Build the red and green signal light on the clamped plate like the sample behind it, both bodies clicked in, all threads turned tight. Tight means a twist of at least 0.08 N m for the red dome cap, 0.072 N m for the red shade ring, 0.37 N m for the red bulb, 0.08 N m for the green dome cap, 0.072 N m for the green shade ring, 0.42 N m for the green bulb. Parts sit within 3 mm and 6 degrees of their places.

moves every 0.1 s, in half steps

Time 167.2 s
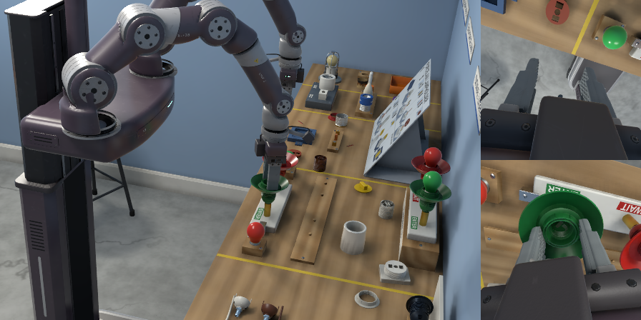C528 R534716629500600500484500599045e492606612 L549702720501600500489500401054e508590702

R498500501500588500500
R498500501499612498500
R498500501499616498500
R498500501501616497500
R499500503502614499500
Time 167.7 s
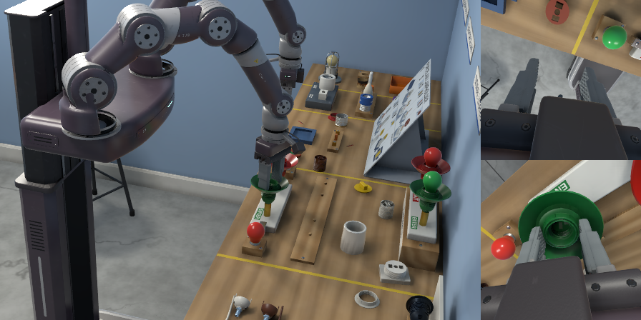C528 R534717629500600500571500571045e492606612 L549702720501600500489500401054e508590702

R499500503500616500500
R499500503500616500500
R499500503501616497500
R501498502501616497500
R501498502502616499500
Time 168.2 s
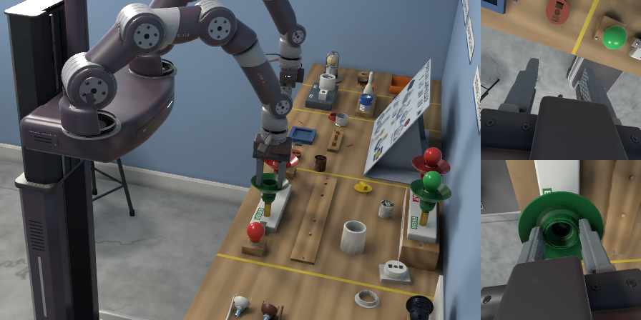C528 R534717629500600500597500474045e492606612 L549702720501600500489500401054e508591702

R501498502502614499500
R501498502499614498500
R501498502499616498500
R501498502502616499500
R501498502502616499500
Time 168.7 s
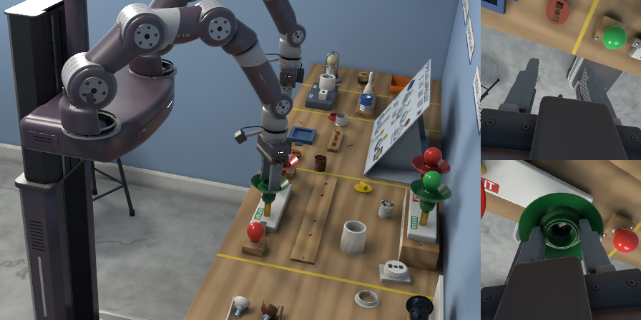C528 R534717629500600500527500404045e492607612 L549702720501600500489500401054e508591702

R501498502501616497500
R501498502501614497500
R501498502501614497500
R501498502501616497500
R501498502501616497500
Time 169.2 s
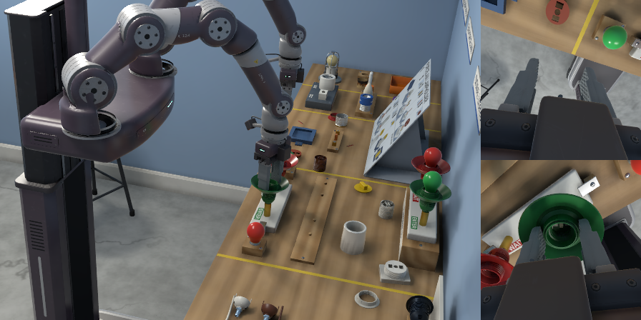C528 R534717629500600499438500421045e492607612 L549702720501600500489500401054e508590702

R500498500501616497500
R500498500501616497500
R500498500502612499500
R500498500502598499500
R501498502499584498500
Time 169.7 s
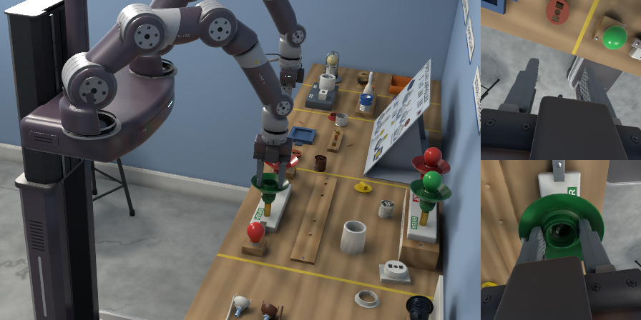C528 R534717629500600500402500520045e492607612 L549702720501600500489500401054e508590702

R501498502499578498500
R501498502501572497500
R500498500502546499500
hold
R497498499
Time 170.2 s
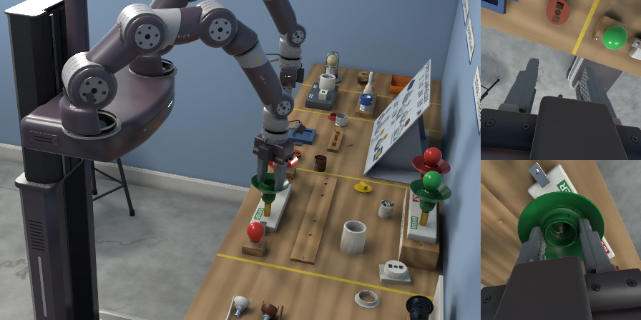C528 R534717629500600500422500563045e493607612 L549702720501600500489500401054e508590702

hold
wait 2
R497498497
hold
hold
R497498497499530498500
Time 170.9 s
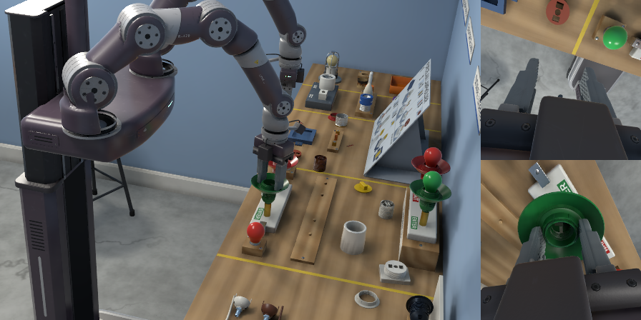C528 R534717629500600500422500563045e492607612 L549702720501600500489500401054e508590702

R497498497499554498500
R497498497500542500500
R497498499
R497498499500504500500
hold
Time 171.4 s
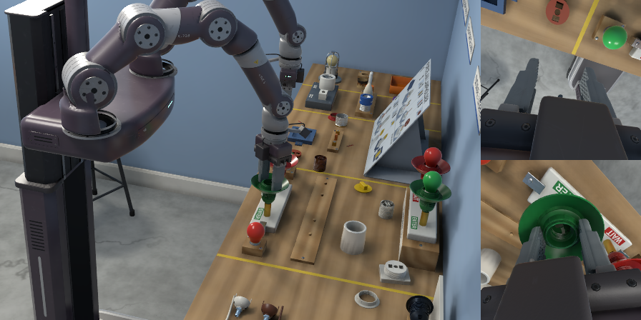C528 R534717629500600500441500581045e492607612 L549702720501600500489500401054e508590702

R497498499500502500505
hold
hold
hold
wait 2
R497484499
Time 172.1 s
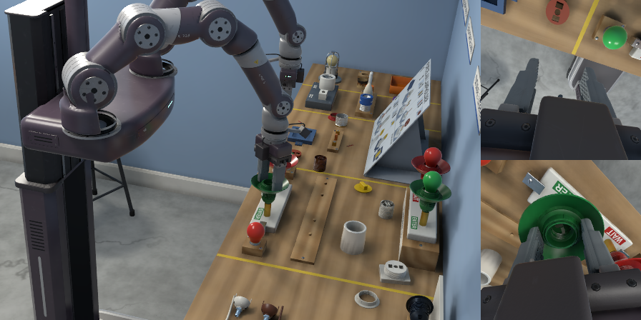C528 R534717629500600500442500581050e492607612 L549702720501600500489500401054e507590702

R495466493500494500500
R483450468500464500500
R468446435500432500500
R456460410500420500500
R449482397501420502500
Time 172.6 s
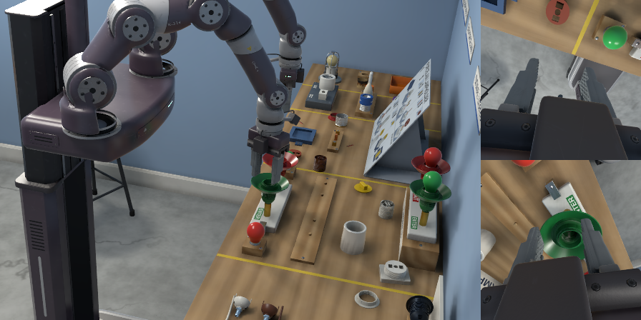C528 R529707618501600500415501553050e487595605 L549702720501600500489500401054e508590702

R448498394501422502500
R450504395500424500500
R449506396498426501500
R448508394498428501500
R447508392498430501500
